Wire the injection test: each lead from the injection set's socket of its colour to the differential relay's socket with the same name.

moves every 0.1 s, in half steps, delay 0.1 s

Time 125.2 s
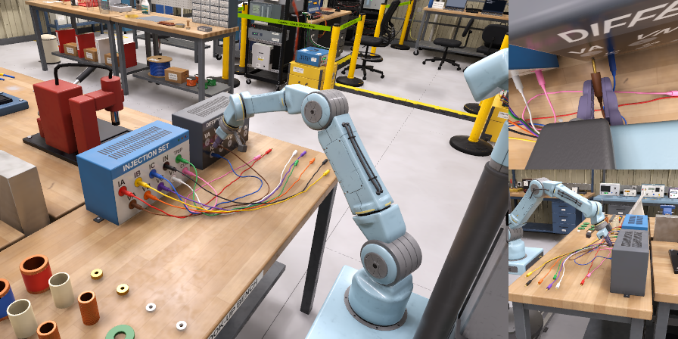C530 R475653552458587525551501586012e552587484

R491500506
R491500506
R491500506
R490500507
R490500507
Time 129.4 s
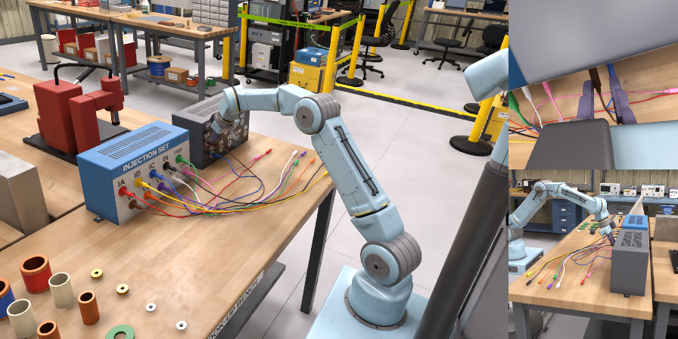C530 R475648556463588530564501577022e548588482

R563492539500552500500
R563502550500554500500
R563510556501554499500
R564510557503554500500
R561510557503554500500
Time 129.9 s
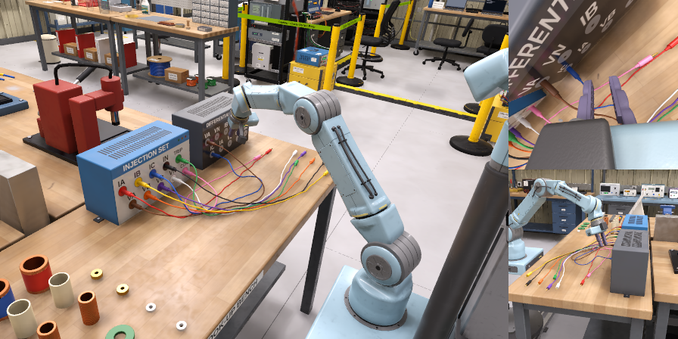C530 R493648569482588544593501536022e546588480

R561510555501552499500
R563512556500554500500
R563510556500554500500
R564510557501554499500
R566518556501554499500
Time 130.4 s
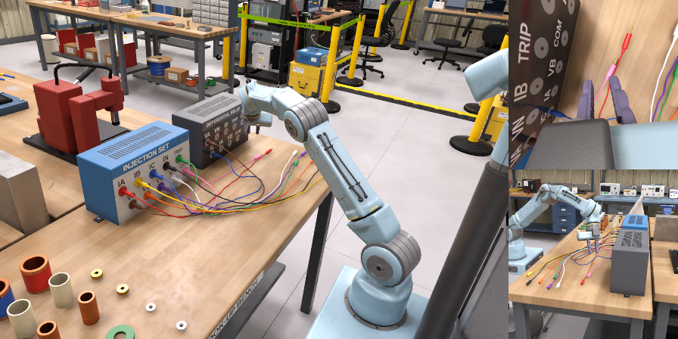C530 R510651585507587548599500486022e540598487

R569532556501552499500
R562550552501546499500
R546568539500532500500
R529572524501518501500
R515554510
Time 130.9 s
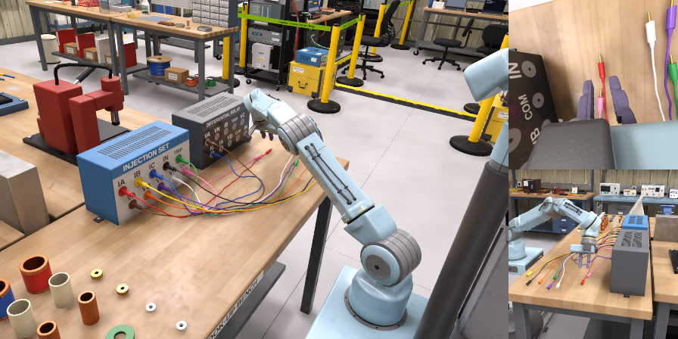C530 R524665597524587543588500452022e539613498

R506534503
R501518501
R501510501
hold
hold
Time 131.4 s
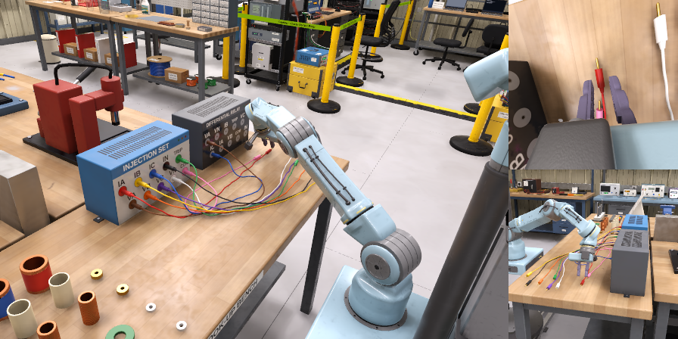C530 R525670597524587544587500451022e539615499

hold
R501512501500502500500
R503526503500504500500
R503534503499504499500
R501530501
R500520500
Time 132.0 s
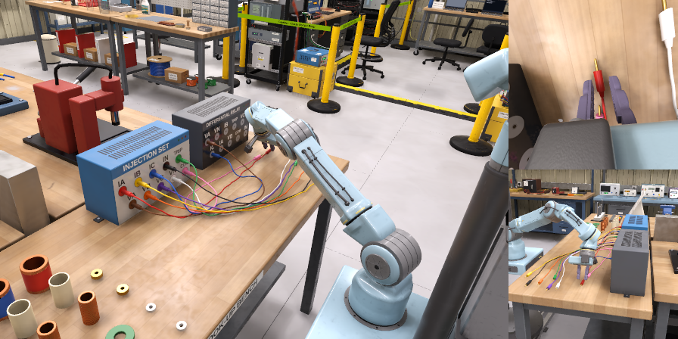C530 R525676598525587542586500449022e538618500

R500514500
hold
hold
R500502500500500500490
R500502500500500500490
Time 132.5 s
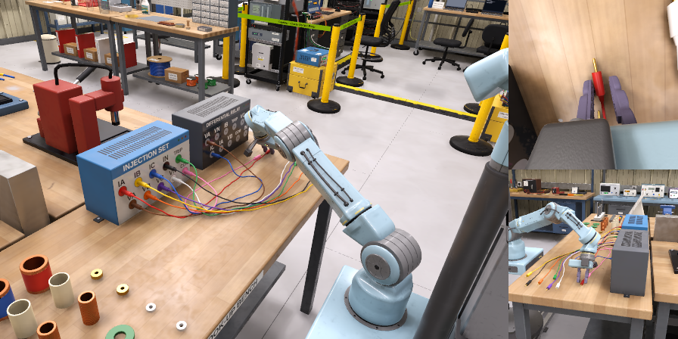C530 R525678598525587543586500449022e538618500

R500502500500500500481
hold
hold
hold
hold
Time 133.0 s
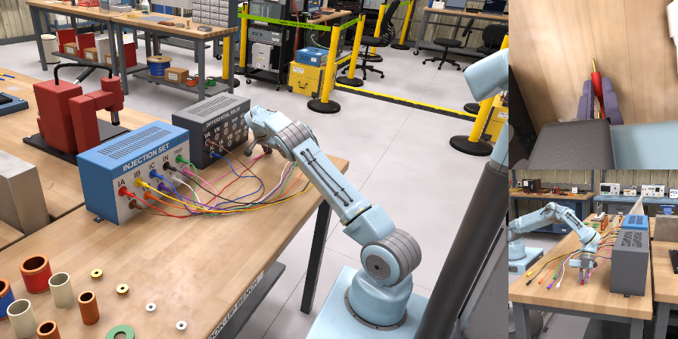C530 R525678598525587543586500449012e538618500

hold
R496482499500498500500
R492458494500492500500
R483430483501480501500
R475422474500466500500
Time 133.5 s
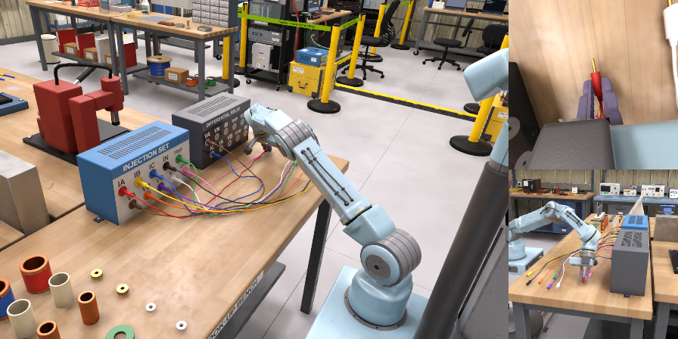C530 R524672597523587544589500454012e539612497

R468446467500456500500
R462478464500448500500
R461498463500446500500
R462502461500446500500
R464504463500446500500
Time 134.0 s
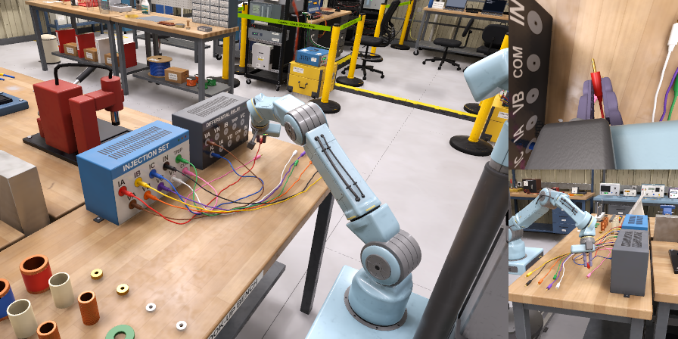C530 R514663587501587549600500497012e545596489

R462504461500446500500
R462504461500446500500
R464502460499446501500
R465504461499446501500
R465504461500446500500
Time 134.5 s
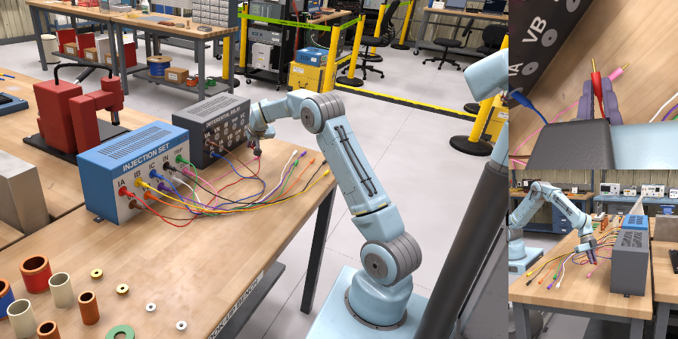C530 R504664576477587544589500547012e556589489

R464504463500446500500
R462508467500448500500
R456518484499452501500
R452524502499462501500
R457520514500478500500
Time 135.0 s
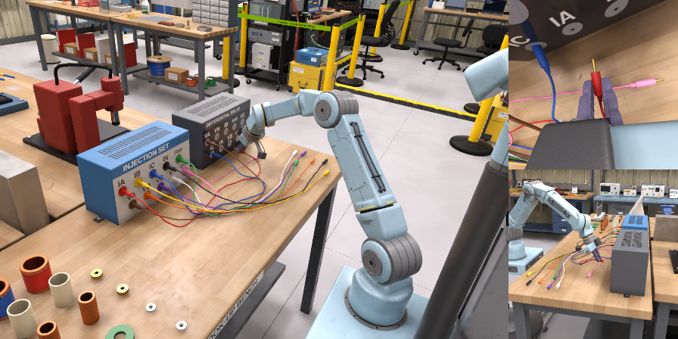C530 R493667569459587528557501582012e562593497

R467508515500490500500
R480502511
R490502507
hold
hold
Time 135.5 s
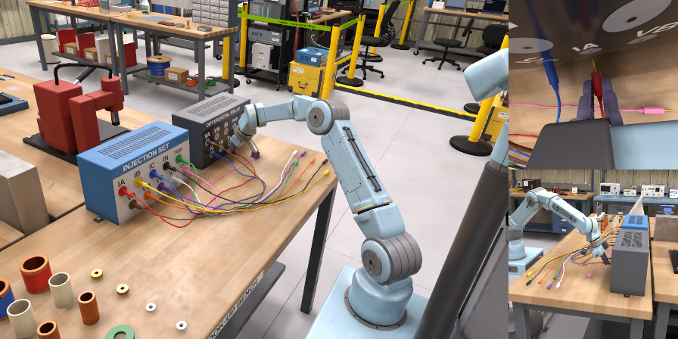C530 R487669572457587524551501586012e559598500

hold
hold
R496498501
R491498503
R489500505
R490500507
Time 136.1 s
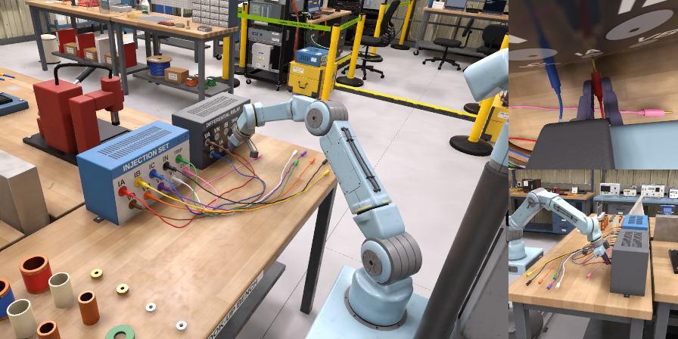C530 R485668572457587525551501586012e558600500

R490500504
R490500504
R490500507
R489500505
R489500505
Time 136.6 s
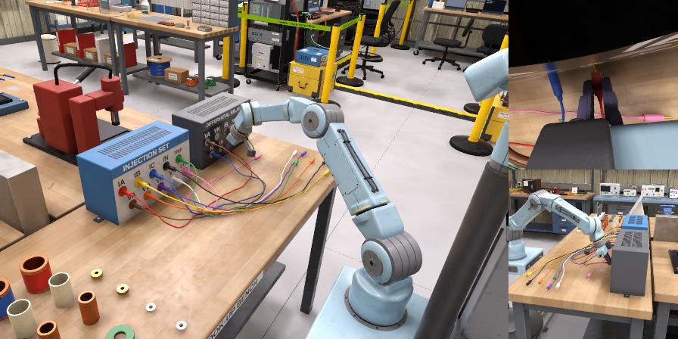C530 R483668574458587525551501586012e555602501

R489500505
R487500507
R486500508
R484500510
R484500510
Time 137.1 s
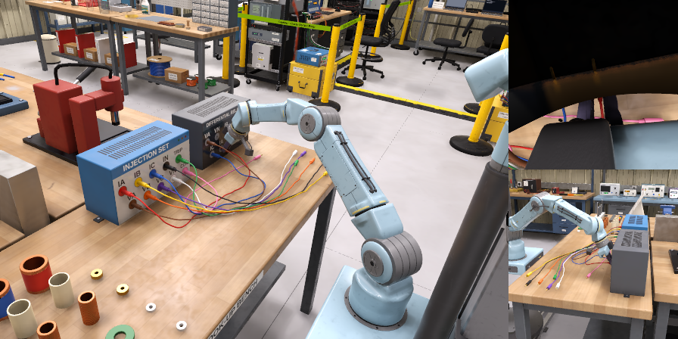C530 R481668575458588524551501586012e554604502

R480500511
R477500514
R473500515
R471500517
R471502517
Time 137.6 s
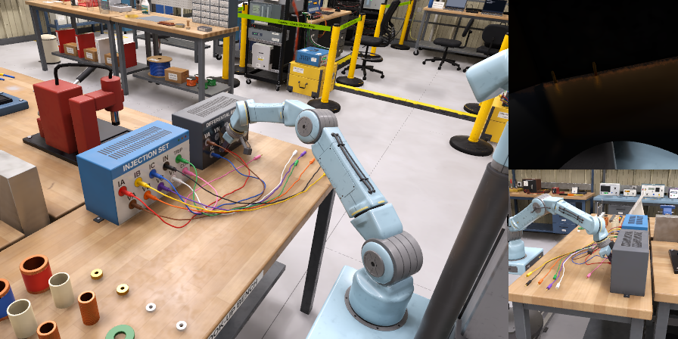C530 R480668576459588523551501586013e551607503

R474502517
R497504503500500500500
hold
hold
hold
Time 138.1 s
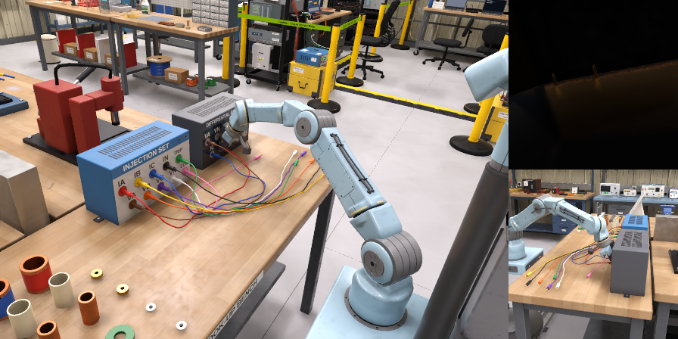C530 R480668576459588523551501586012e551607503

hold
hold
R499504501
R501504499
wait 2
R500500500500500500500
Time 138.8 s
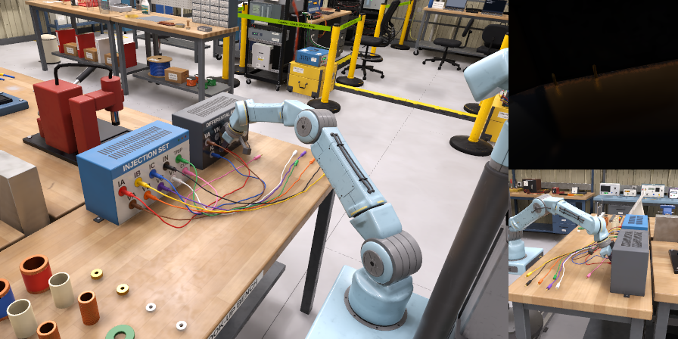C530 R480668576459588523551501586012e552607503

hold
hold
hold
R500500500500500500510
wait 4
R511488495500506500500
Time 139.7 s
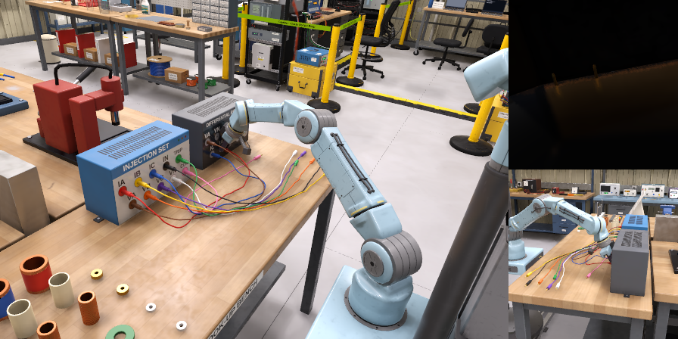C530 R480668576459588523551501586022e552607503

R524470488500514500500
R550458491500528500500
R574460501500542500500
R587472515500552500500
R590486527500556500500
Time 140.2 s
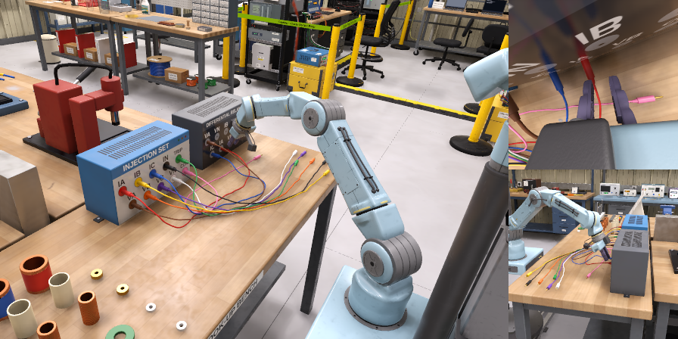C530 R492660575466588533571501570022e557593494

R587496532500554500500
R590498535501554499500
R590500535501554499500
R589502534501556499500
R590500535501556499500
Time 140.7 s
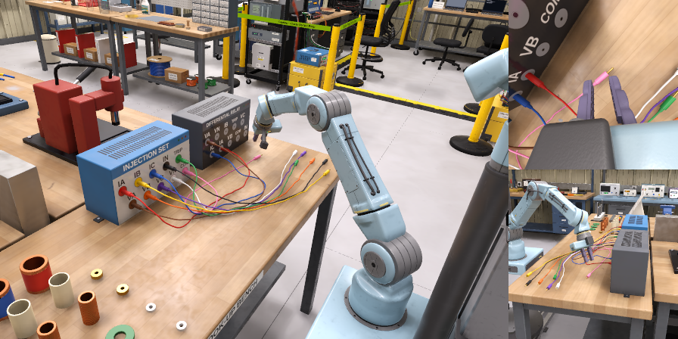C530 R517659584487588547597501525022e555590490

R589500534501554499500
R593504535500556500500
R593508535500556500500
R586522531501548499500
R575540525500538497500
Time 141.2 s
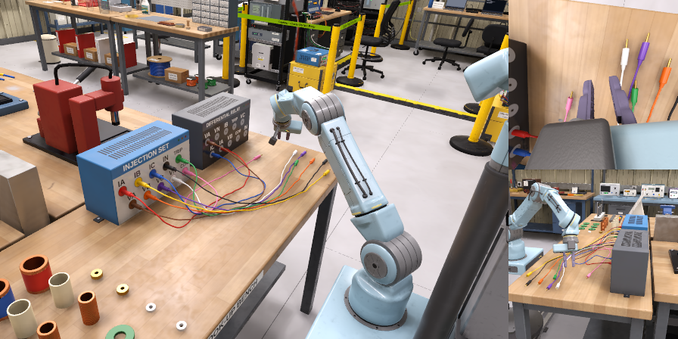C530 R542660594513587547596501473022e553595494

R551546518499524499500
R528542509500510500500
R510526502
R503514500
hold
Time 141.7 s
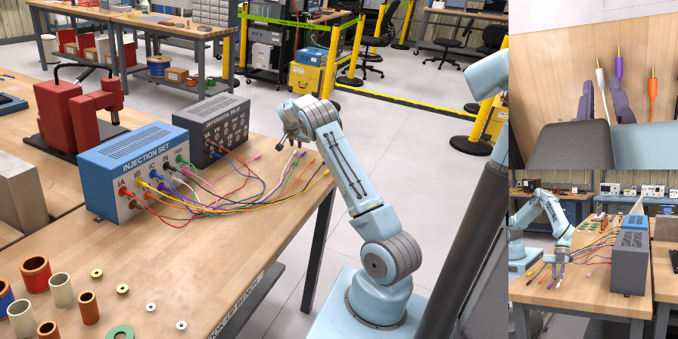C530 R551669597520587545591500460022e552600498

hold
hold
R500514500500502500500
R500528500
R500534500500502500500
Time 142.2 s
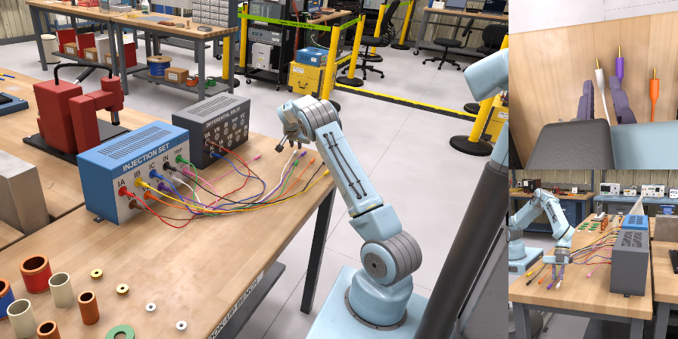C530 R552672597520587545591500459022e552601498

R501530499
R500522500
R500514500
R500506500
hold
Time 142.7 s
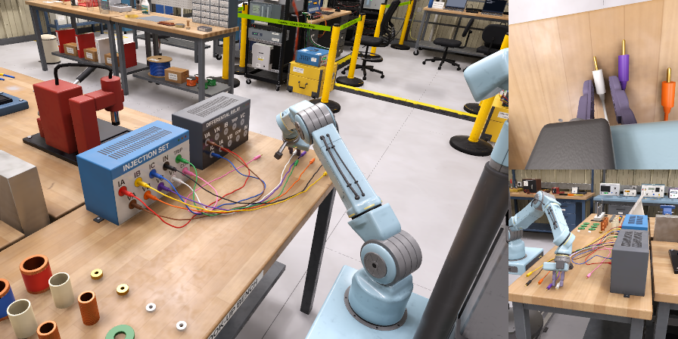C530 R552678597521587545591500458022e551603499

R500502500500500500479
hold
hold
hold
hold
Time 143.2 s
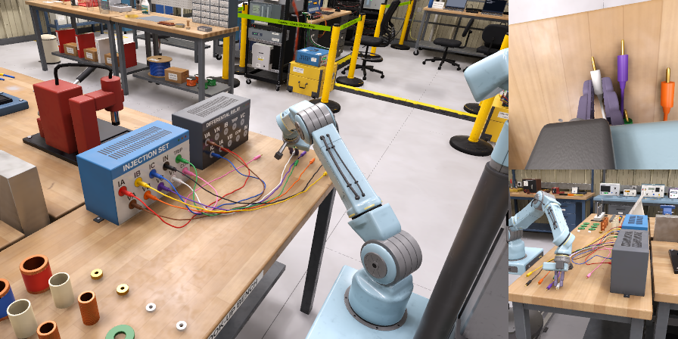C530 R552678597521587545591500458012e551603499

hold
hold
hold
R494482497500498500500
R486460494500494500500
R471430484500484500500
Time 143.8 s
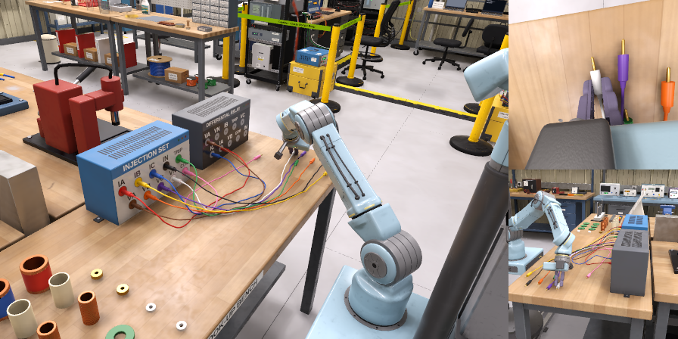C530 R551675597520587545591500459012e551601498

R455420474500474500500
R437430461500460500500
R426458455500452500500
R421474454500448500500
R421480454500448500500
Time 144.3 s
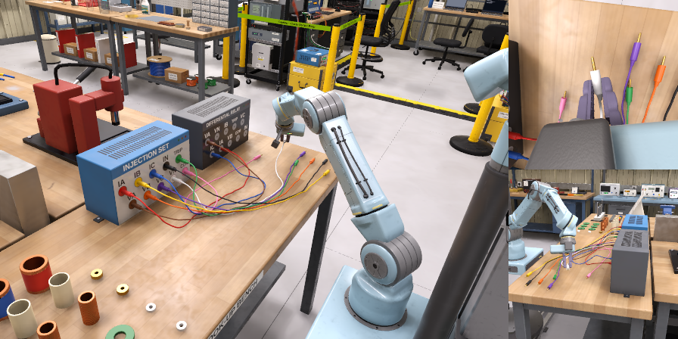C530 R535659588504587550600500492012e555588487

R423482455499448501500
R420484452499448501500
R424484451500448500500
R423484452500448500500
R424484454500448500500
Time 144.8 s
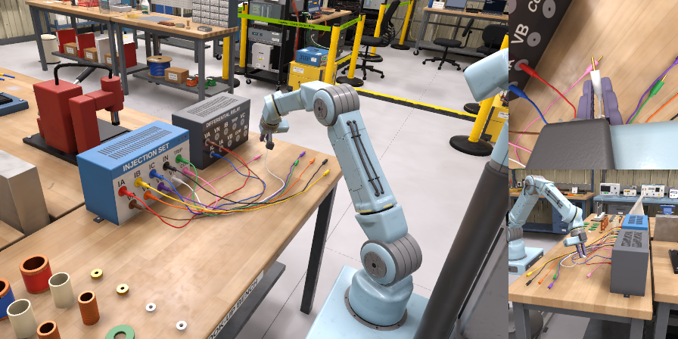C530 R514655574480587545591500541012e561582484

R426484452499448501500
R424484454499448501500
R423488461500448500500
R428502481500454500500
R438514502499466501500
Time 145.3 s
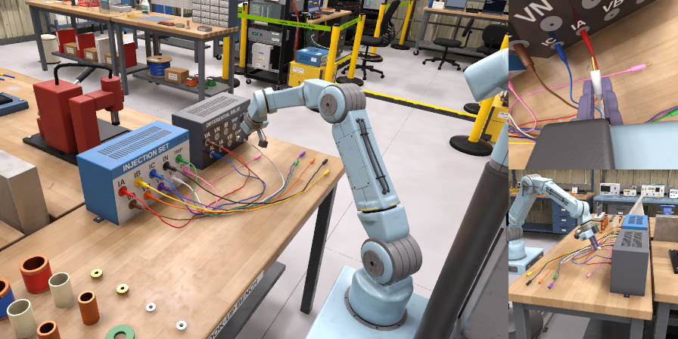C530 R494651562462587530562500579012e562584487

R452514513499480501500
R466506514
R481500510
R490500507
hold
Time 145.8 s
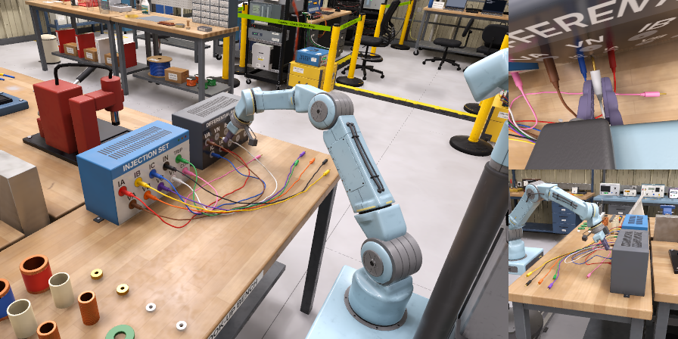C530 R484653565458587525551501586012e558591493

hold
hold
R499500501
R496500504500498500500
R493500504
R491498506
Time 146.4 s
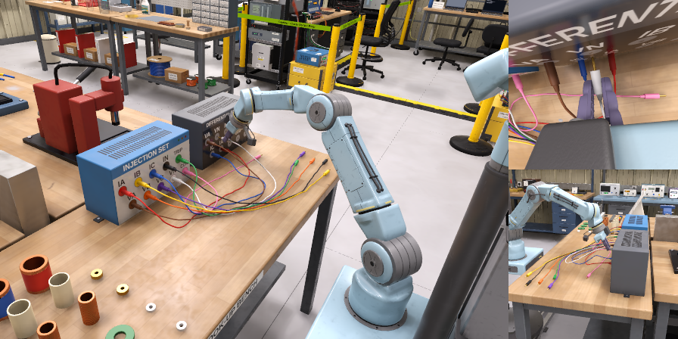C530 R483653566457587524551501586012e557592493

R489498505
R490502507
R491500506
R490500507
R486500508
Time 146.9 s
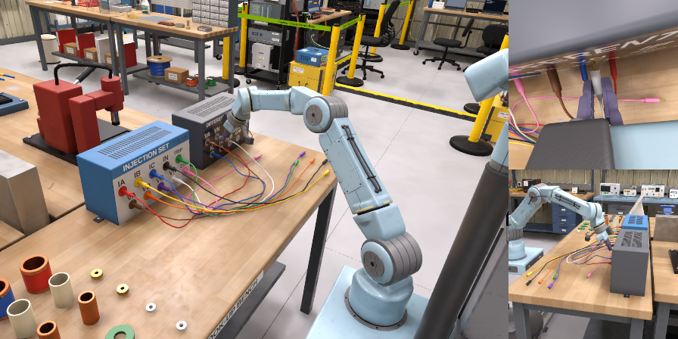C530 R481653567458587524551501586012e555594495

R486500508
R487500507
R484500510
R483502511501500501500
R480502514
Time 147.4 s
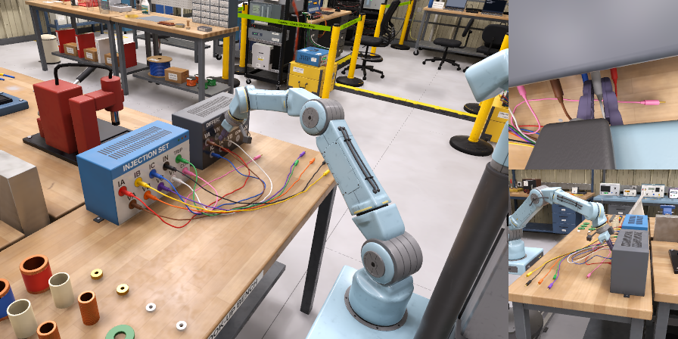C530 R479653568458588523551501586012e553597496

R481502512
R479502512
R474502517
R497504503500500500500
R503502500503500503500
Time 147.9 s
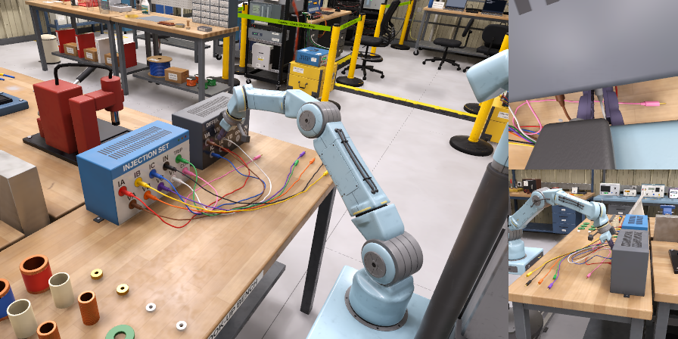C530 R477653569459589523551501586012e551598496

hold
hold
hold
hold
R503500497501500501500
hold
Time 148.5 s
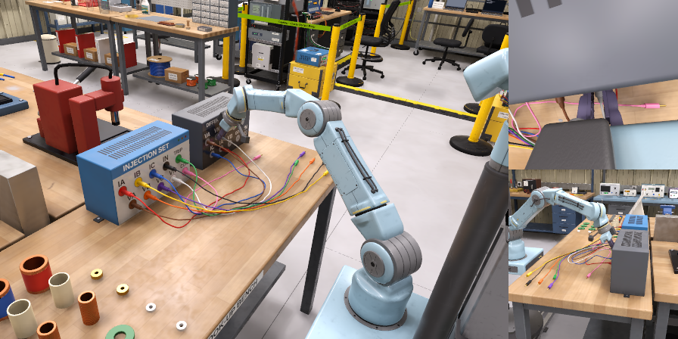C530 R477653569458587524551501586012e552597496

R503500497500500500500
hold
hold
R500500500500500500500
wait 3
R500500500500500500510
hold
hold
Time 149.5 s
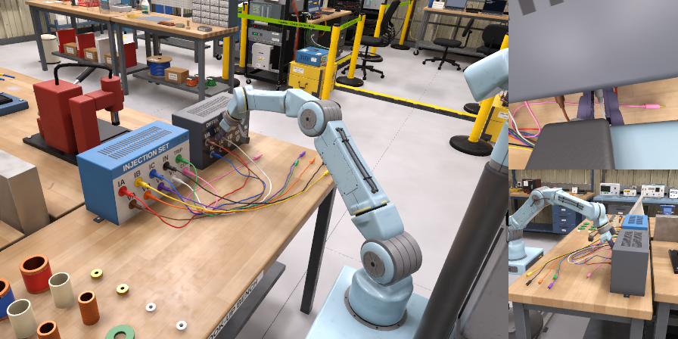C530 R477653569457587524551501586021e552597496

hold
R506494497500502500500
R517482492500510500500
R537470489501520501500
R565468492501534501500
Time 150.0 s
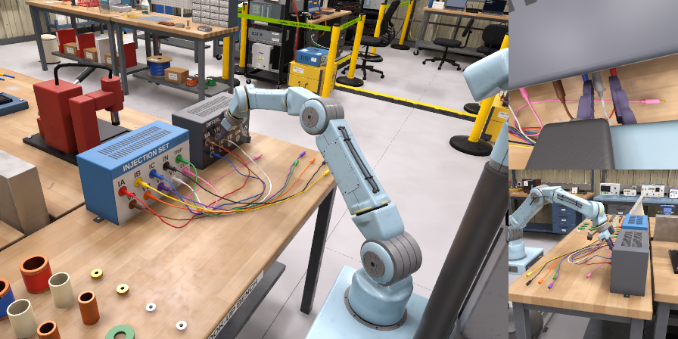C530 R481649567459587528557501582022e555592492

R589478500500546500500
R602492510500552500500
R606502517500554500500
R607508521499554499500
R607510521499554499500
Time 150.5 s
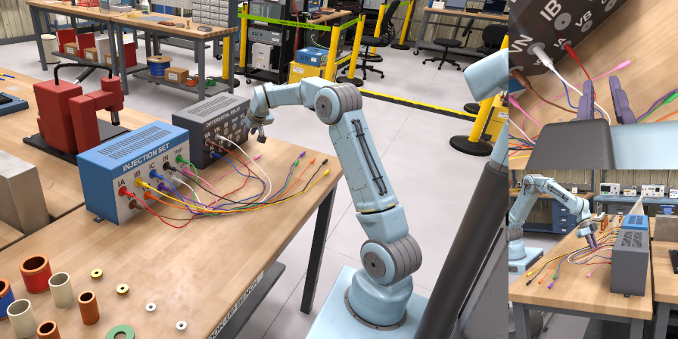C530 R508647570476587544588501547022e561580481

R607512521500554500500
R607510521501552499500
R610510521500554497500
R610510521500554500500
R607510521500552500500
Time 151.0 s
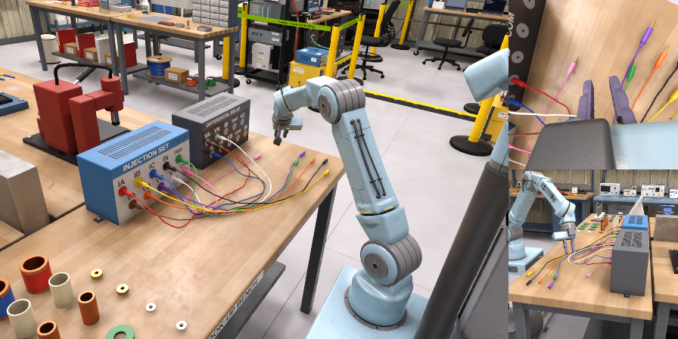C530 R538650576500587550600501498022e560578478

R610516521500552500500
R607534518499552499500
R597552517499546499500
R571566512500530500500
R544566508500514500500
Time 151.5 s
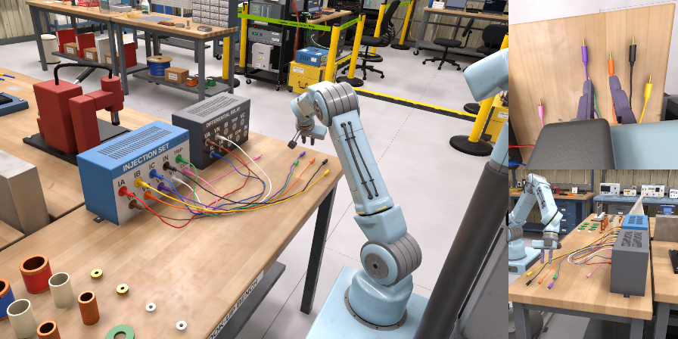C530 R564661581521587545590501457022e558584484

R523552503500506500500
R507534502
R501518499
R500508500
hold
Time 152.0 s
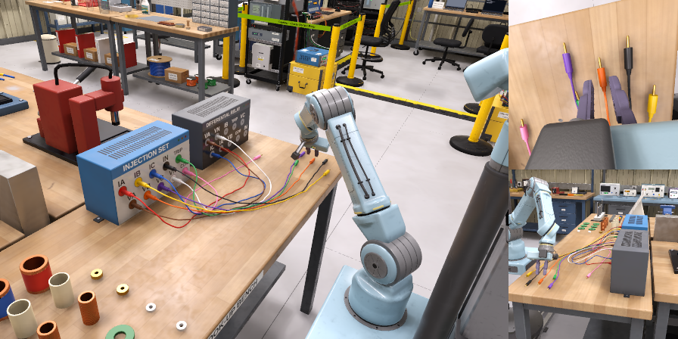C530 R567670582522587544589501455022e557587488

R500500500
hold
R500500500
R501506501
R506518503500502500500
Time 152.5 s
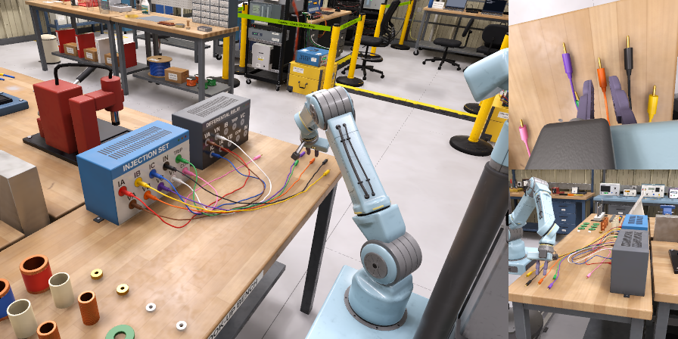C530 R567670582522587545589501455022e557587488

R508530506500504500500
R506532506
R503528503500502500500
R501520499
R500512500
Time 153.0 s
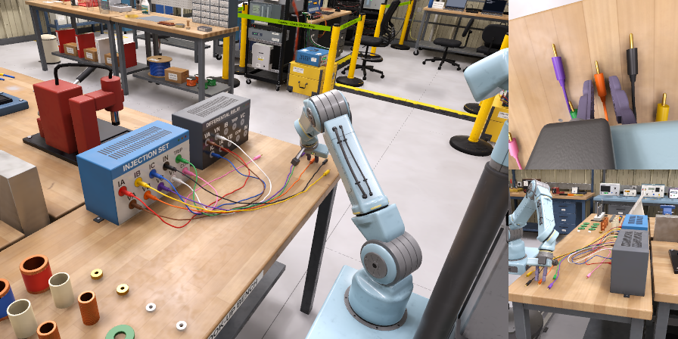C530 R568678583523587544588501453022e556591491

R500504500
R500502500500500500478
hold
hold
hold
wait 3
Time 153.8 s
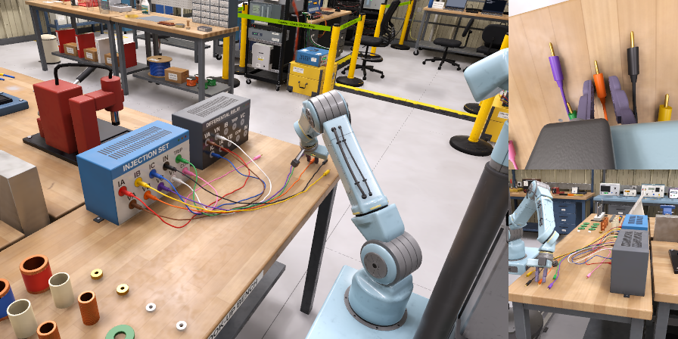C530 R568678583523587544588500453015e556591491

hold
hold
hold
R494482500500498500500
R484458501500494500500
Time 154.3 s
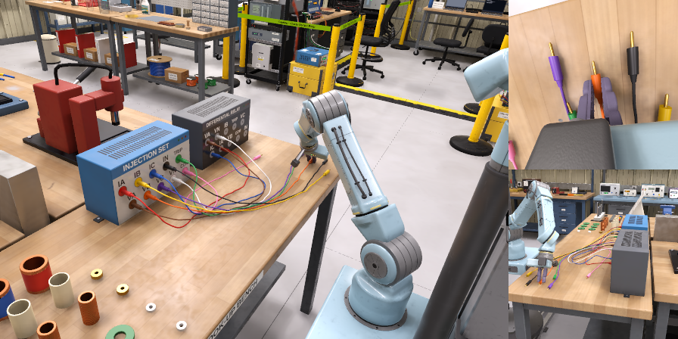C530 R568678583523587544588500453011e556590491

R466432500500482500500
R443426499500468500500
R428446498500456500500
R418476499500450500500
R414496500500446500500
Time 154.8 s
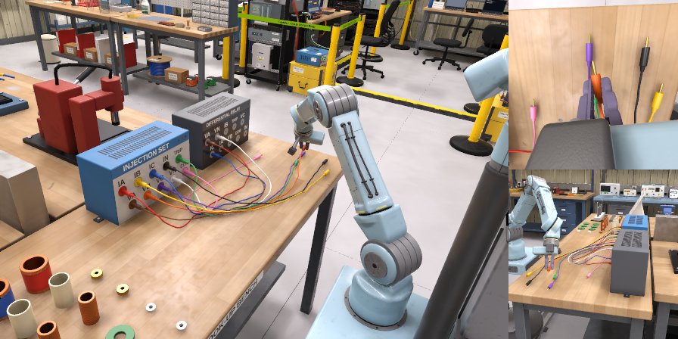C530 R554663582510587548598500479011e561583485

R415504499501446501500
R415504499501446501500
R418502499500448500500
R417504497500446500500
R417506497501446501500
